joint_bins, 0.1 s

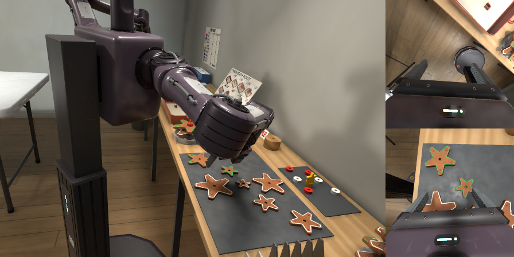R joints 100 114 -118 133 -58 10 -141, 298 -288 79, 20 50 -84, 93 -36 1, 110. L joints -2 129 2 116 -70 34 127, 383 402 256, 0 0 -100, 5 -100 0, 110. Torso joints 767. Base. Camera -368 -758 555, 66 64 -40, 72 -68 10

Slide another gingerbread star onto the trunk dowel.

122 142 132 128 123 129 114 255 128 128 128 128 128 128 128 255 128 128 128 128
